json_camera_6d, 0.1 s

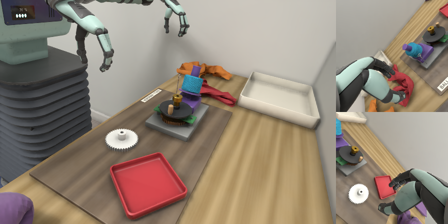R -158 -107 441, -12 85 52, 89 32 -32, 44, tips 13 13 104, 18 68 105, 3 71 105. L 22 -302 780, -12 84 53, -85 -36 39, 44, tips 13 -12 104, 18 -68 105, 4 -70 105. Base. Camera 1141, 11 -85 -52
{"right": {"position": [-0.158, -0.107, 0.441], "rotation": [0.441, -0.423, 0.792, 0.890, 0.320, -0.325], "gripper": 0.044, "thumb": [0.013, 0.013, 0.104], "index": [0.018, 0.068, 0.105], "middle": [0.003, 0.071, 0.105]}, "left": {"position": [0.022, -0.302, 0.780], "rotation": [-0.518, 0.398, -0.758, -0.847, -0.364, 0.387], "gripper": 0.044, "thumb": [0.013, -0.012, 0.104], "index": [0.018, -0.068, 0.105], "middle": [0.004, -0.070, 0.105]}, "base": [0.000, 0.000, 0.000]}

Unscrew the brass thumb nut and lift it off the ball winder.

{"right": {"position": [-0.159, -0.077, 0.410], "rotation": [0.433, -0.425, 0.795, 0.894, 0.317, -0.317], "gripper": 0.047, "thumb": [0.013, 0.010, 0.105], "index": [0.018, 0.069, 0.106], "middle": [0.003, 0.070, 0.105]}, "left": {"position": [0.024, -0.271, 0.738], "rotation": [-0.539, 0.380, -0.752, -0.834, -0.369, 0.411], "gripper": 0.031, "thumb": [0.013, -0.022, 0.102], "index": [0.018, -0.060, 0.104], "middle": [0.004, -0.064, 0.104]}, "base": [0.000, 0.000, 0.000]}
